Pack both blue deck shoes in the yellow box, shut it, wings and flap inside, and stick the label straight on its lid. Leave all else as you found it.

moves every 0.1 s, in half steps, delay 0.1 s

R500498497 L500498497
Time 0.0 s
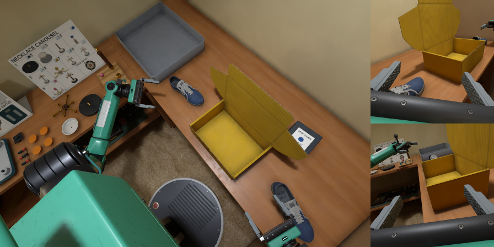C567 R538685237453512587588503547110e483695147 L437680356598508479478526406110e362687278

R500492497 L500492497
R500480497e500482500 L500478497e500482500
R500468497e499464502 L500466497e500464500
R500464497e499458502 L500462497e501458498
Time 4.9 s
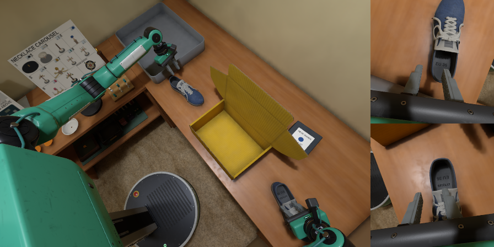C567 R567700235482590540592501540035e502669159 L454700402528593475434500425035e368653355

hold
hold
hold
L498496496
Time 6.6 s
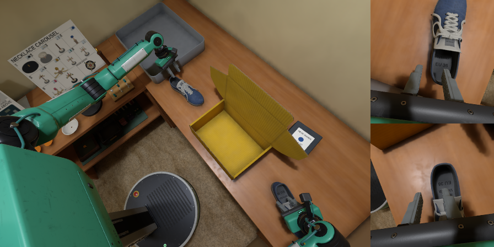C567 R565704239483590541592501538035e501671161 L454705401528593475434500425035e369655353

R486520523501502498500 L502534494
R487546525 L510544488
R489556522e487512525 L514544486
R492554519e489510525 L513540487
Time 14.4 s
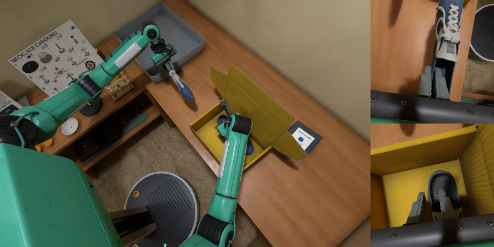C567 R513706324477589539582496558024e497665214 L455682386522593470420500440005e366652355

R488476505542452459500
R490468509548452454500e505518450
R495450509552456453500e504518446 L514496477
R501428508558462455500e506514443 L539496441
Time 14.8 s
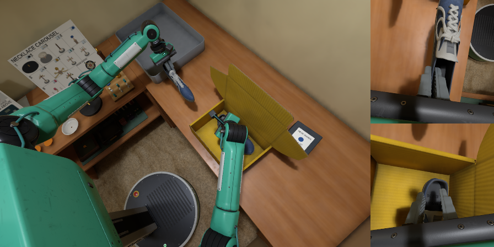C567 R511699325486581557553457573027e499668203 L455682386522593470420500440005e366652356

R506410505559472461504e506508445 L555496416
R512396502561482467500e505506450 L560496409
R516388500560490477500e503506456 L560496412
R519382495558496486500 L560496409
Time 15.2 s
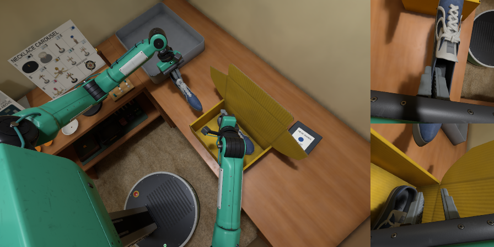C567 R512680327492553584518417553031e501671190 L465682371522593470420500440005e371656352

R525378489555502494500 L560496409
R527378483553506502500 L560496409
R533382476551508511504 L559496411
R540386471548510517500 L559496411e556512474
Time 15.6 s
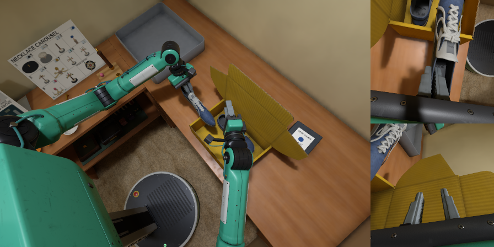C567 R517655325495515599512402516031e502671183 L479682352522593470420500440005e382661346

R548390467545512524500 L560496412e557508475
R551394464544512529500e495504496 L559496414
R559398461543510533500e482512509 L556496414
R566404456539510538500e468520523 L554496420
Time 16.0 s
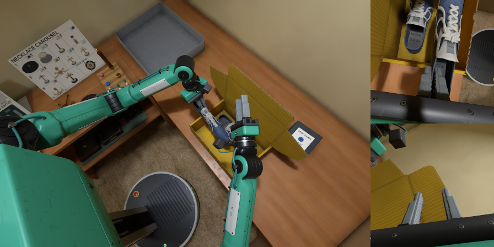C567 R527631318503481598527406481035e502671179 L492682333522593470420500440005e394664340

R572414454537512544503e464522530 L545502431
R581424453536512551500e480512525 L536512444
R588438454532510555500e520486501 L522532464
R594448453531508560500e563454472 L510556482
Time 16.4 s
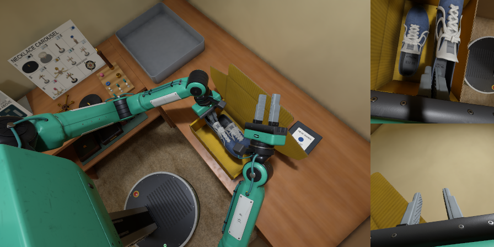C567 R543613309521458588552428454038e498674182 L503684318522593470420500440005e404665333

R599460453531508565500e578440463 L502574494
R604478456528508570500 L498582499
R603494461525506573503 L497580500498500499500
R602506462523506576500 L496576499
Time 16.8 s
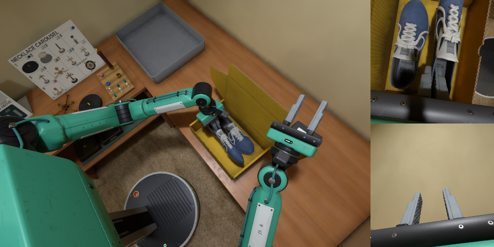C567 R566605299548457576573472438038e512662174 L505699316522593470420500440005e402669329

R596522466522506580500 L497568500
R585536470519506581500 L498554499
R571546474516504581500 L498538499
R559554479513504581500e528462497 L497524500
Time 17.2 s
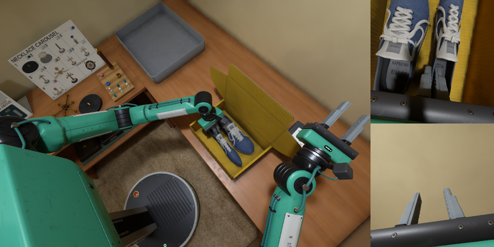C567 R588610291571481568570528435041e521652170 L505715316522593470420500440005e400672325

R544558482513504581500 L497512500
R531560482510504581500 L497502500
R515560482507506582500
R503560481506506583500
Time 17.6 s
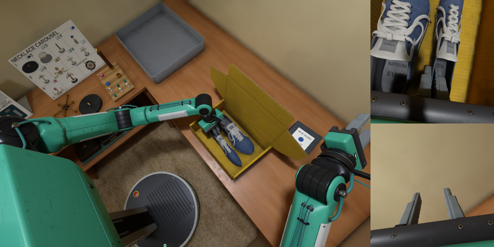C567 R599623286573520566537569438041e527645169 L505719316522593470420500440005e400673324

R490554484505504582500
R478548482503504581500e509486523
R469542482500506578500
R461538481497506578500
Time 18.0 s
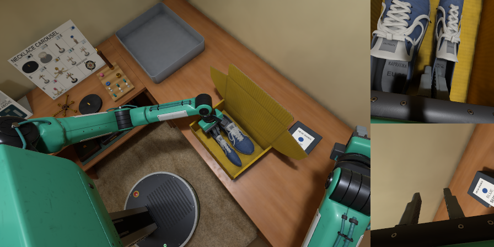C567 R598636282551557564486579441041e529640171 L505719316523593470420500440005e400673324

R455530478496506577500
R451522477493504575500
R447520476488504573500
R448520475485506574500
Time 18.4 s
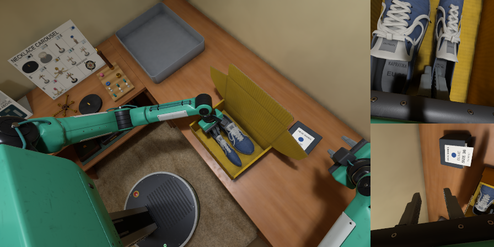C567 R589643277514578561442556441041e531638175 L505719316522593470420500440005e400673324

R451532477481506570500
R455546478476506563500
R466542485479506547500
R482520493489502522500
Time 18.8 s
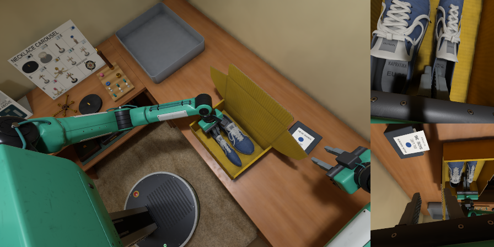C567 R579650272473582550421511440041e531636182 L505719316522593470420500440005e400673324

R494502498496500505500
hold
hold
R497498500
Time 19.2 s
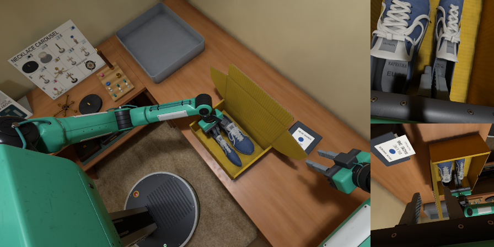C567 R577653271465582546420500441041e531636184 L505719316523593470420500440005e400673324

hold
R496500502
hold
R496498502
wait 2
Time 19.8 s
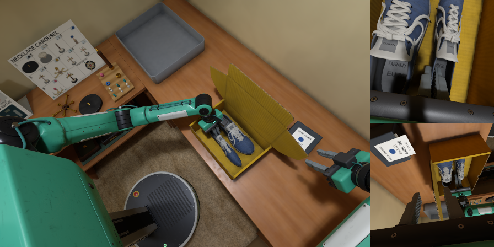C567 R577654272466582546420500440041e531636184 L505719316522593470420500440005e400673324

L497500500502500501519
hold
hold
L498498499
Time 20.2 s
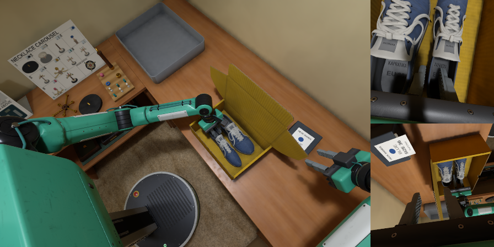C567 R577654272466582546420500441041e531636184 L504719316522593470420500440024e400673324

L497494500
L491472508
L484446516500502497500
L476424522501508496500e489482535
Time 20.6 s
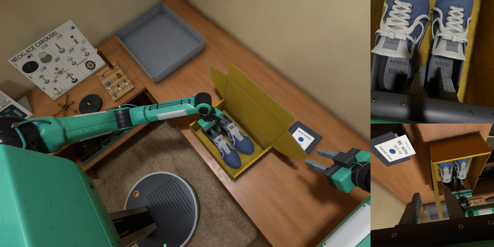C567 R577654272466582546420500441041e531636184 L504715317522593470420500440024e399673325

L471410525504520493504
L469412528508546484500
L469418528515570473503
L469424534516580469500
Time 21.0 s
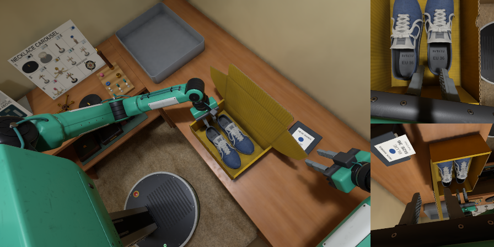C567 R577654272466582546420500441041e531636184 L498697323524592469408511463030e395668334

L474426541517582467500
L477428546517580467500
L481428551518580466505
L484432554519580464500
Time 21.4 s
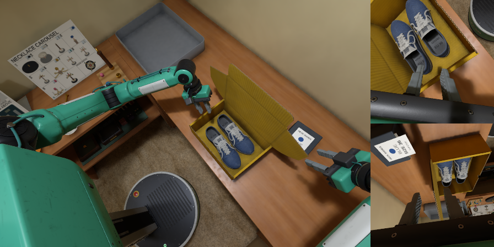C567 R577654272466582546420500441041e531636184 L493681332526590465410536524035e390659346

L484434557519580464503
L485436558521580465500
L491436560521578463500
L494438563522578461500
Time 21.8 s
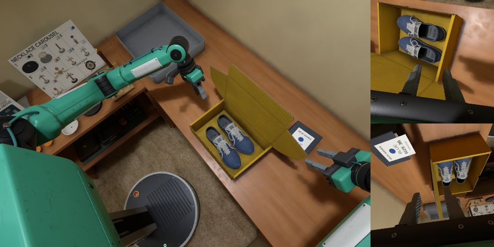C567 R577653272466582546420500441041e531636184 L490667345528588461453548574038e387649355

L496442564522576461500
L499446567523576460500
L506450568525576458503
L516460568525574458500
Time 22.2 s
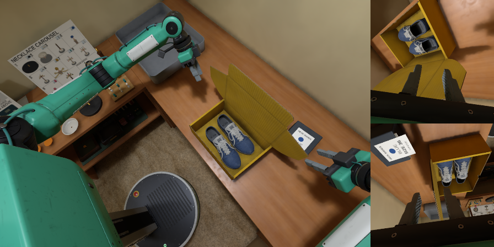C567 R577653272466582546420500441041e531636184 L490655360531585458517539591038e388640361

L527472567526574459500
L544502550527574458500
L554526529526568459500
L535524511516540474500
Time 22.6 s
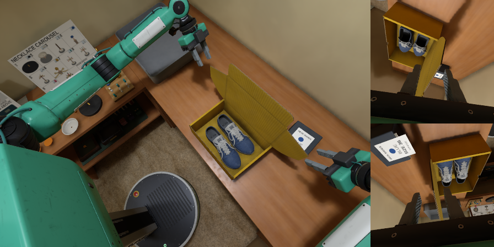C567 R577653272466582546420500441041e531636184 L498652373533582454572509569041e396633363

L512508502506514490500
hold
hold
hold
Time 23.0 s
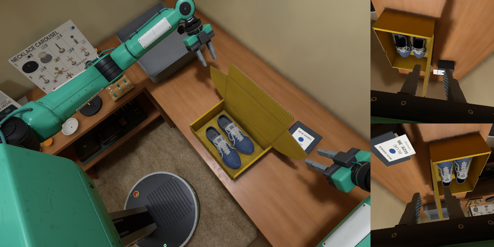C567 R577653272466582546420500441041e531636184 L501654374534582454580500560041e400632362

hold
R485520511 L508524484
R472540524 L518548469
R469550528 L522558464
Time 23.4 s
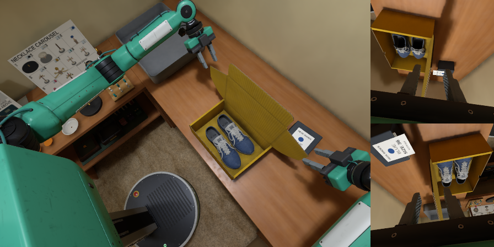C567 R575657274466582546420500440041e531637185 L503658372535582454580500560041e400633361

R474548528 L521550468
R478542523 L515542473
R484530516 L511530481
R491514508 L505516488
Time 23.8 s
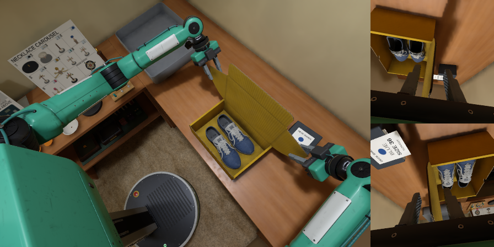C567 R570667280466582546420500440041e527642187 L507669366534582454580500560041e402639357

hold
L498496499
R498498499501500498460 L498498499500500500460
L498498499
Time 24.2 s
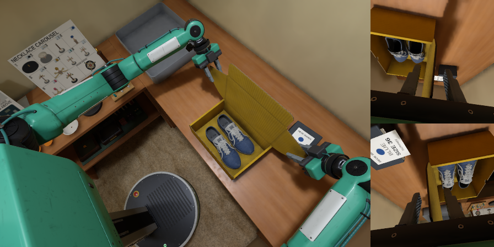C567 R570668280466582546420500440041e527643188 L508670365535582454580500560040e403640356

hold
hold
R494496498500502500500 L497496497500498500500
R490498494500516500500 L492498494501484498500
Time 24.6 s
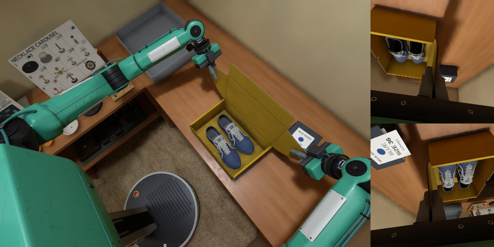C567 R570668280466582547420501441002e527643187 L508670365534582454580500560002e403640356

R483496489500528500500 L485498487501470498500
R479496488502534501500 L481496482500466500500
R478496489500536503500 L484496482500466500500e459516502
R479496491500536503500 L487498481500466500500
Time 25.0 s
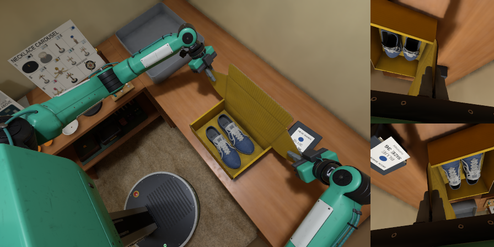C567 R566668279477582553409501459002e524649180 L505670362543582462566500575002e395644357

R480498493500534503500 L487498481500464500500
R480498493502534501500 L488498480500464500500
R477496494502536501500 L490498478500466500500
R475496495502534501500 L488498477501466498500
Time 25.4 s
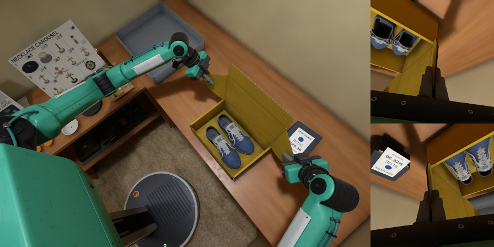C567 R562668277492582557401501485002e519655173 L503670359552582475543500590002e386648357

R477498496502534501500 L488500477501466498500
R476500498503534500500 L491502477501468498500
R476500498503534500500 L492502475503468497500
R474500499504534498500 L493502474501466496500
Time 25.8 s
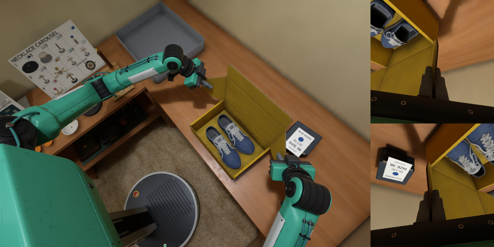C567 R557669277508581558401502512002e514660169 L501670354558581491517498598002e381652354

R474500499504534498500 L493502474501466496500
R473500501504532498500 L493502474502468494500
R473502501505532497500 L493504474502468494500
R472504503508532496500 L495506472502468491500
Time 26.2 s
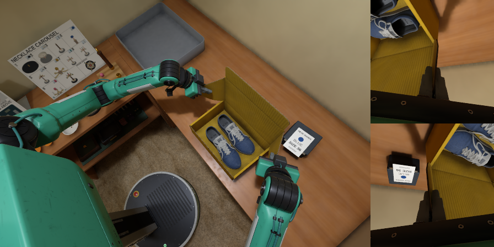C567 R552669277526578557407504537002e508666168 L499671349561579509490496599002e378658350

R472506503508532496500 L495508472502470491500
R472506503508532496500 L497508472503470490500
R473506504511530496500 L497508472502470488500
R472508505511530496500 L497510472503470487500
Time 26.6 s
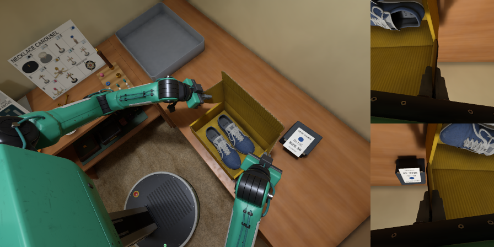C567 R546671278544573552420505560002e499673170 L499672343562573527465496594002e379665342

R472510505512530495500 L497512472502470486500
R473512504515528494500 L496514473503472484500
R473514501518524491500 L493516474505476481500
R472518500519520487500 L491522474508480478500
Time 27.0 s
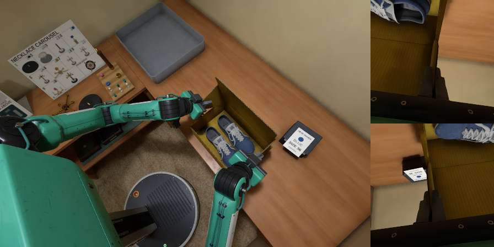C567 R541673279560564548437502578002e487680173 L498675338563565544444498583002e380673331

R471524494521516484500 L488526474511484475500
R474528491522510480500 L485532477515490473500
R476532488521504478500 L483534480517496473500e444520464
R480534486519498474500 L482538485520502475500e441512474
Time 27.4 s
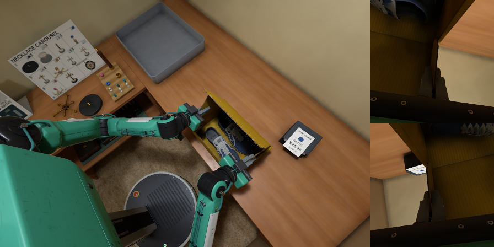C567 R536679278574546549446497584002e472686169 L496680334568546556435503576002e373681320

R483536486516494472500 L481540489522506477500e440508476
R486536486514492470500 L481542492524506478500e446508474
R486534486512492473500 L482540493522508480500
R489522491506494484500 L488526493515506489500
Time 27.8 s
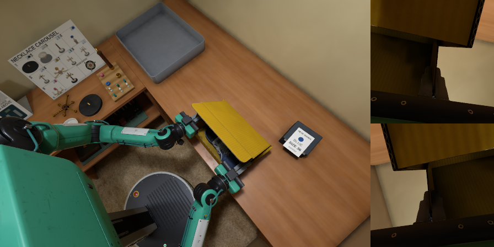C567 R534687275580521557442498582002e459688158 L492688332577522560439502579002e360683314

L494512495
hold
hold
R499500502499498502522
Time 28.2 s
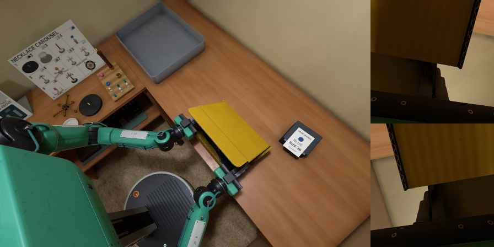C567 R533689274580516558441500581002e454688157 L491690331579517559440500580002e356683312

hold
hold
hold
R483496486e501496483
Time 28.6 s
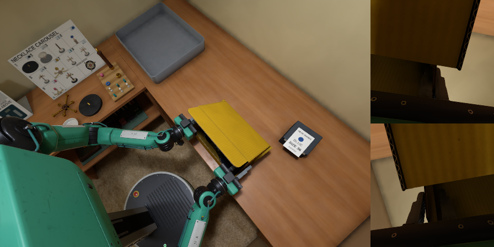C567 R533689274579517558441500581024e454688156 L491690331579516559440500580002e356683312

R454490464
R433482462503496503500 L498504499
R425476484512492507500 L498504499500502503500
R423470517523486514505 L497504500502504504500
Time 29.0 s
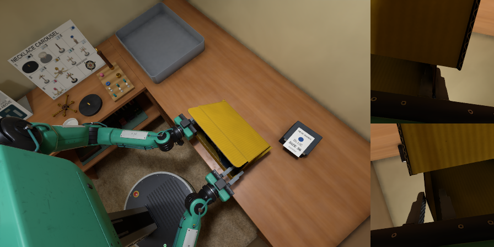C567 R522686269578517560439497579024e449687149 L491690331579516559440500580002e356683312

R417464550530480520500e478504508
R417458566536476525504e489506519 L497504500502502504500
R417450566541474529500e491506524 L497504500502502504500
R416444563541474535505
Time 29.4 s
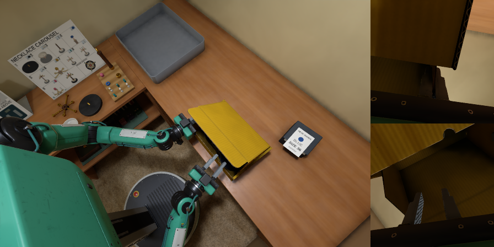C567 R504678280565512575431468565033e443687150 L491690332580516557442498581002e356683313

R417442559540472539500
R420434556541472547507
R427430551540472555500
R436426546537472562509e539506535
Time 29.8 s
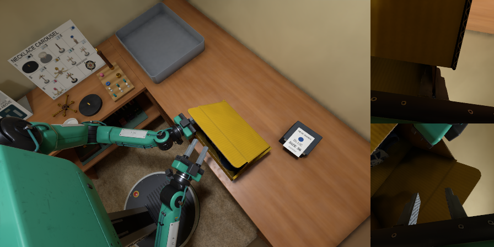C567 R487665293545505589438430535045e442689156 L491690332580516557442498581002e355683313

R450430539529474568500e552504538
R467434533519476573511
R484440528508480577500
R503450521495484574512
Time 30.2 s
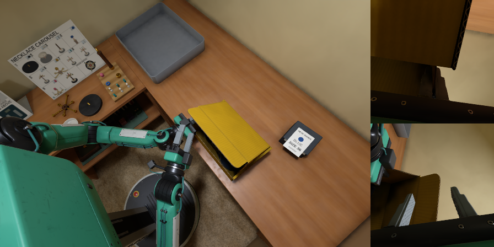C567 R477650301526506596481403512065e450690165 L491690332580516557442498581002e355683313

R514456512482488568500e562492578
R524464499471494554500e565486585
R533466486465500539500e562482585
R543470473461506525500e565474585
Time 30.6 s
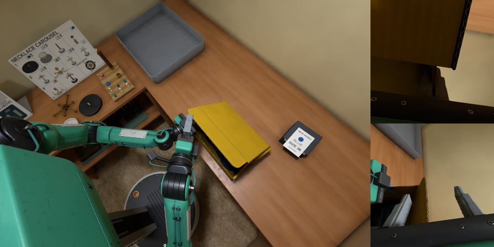C567 R481641303512531594526407527077e462688182 L491690332580516557442498581002e355683313

R555468465457514514500e570464585
R567470460461528504503e568460575
R578474463468540492500e561462558
R575482469477548484500e543472539
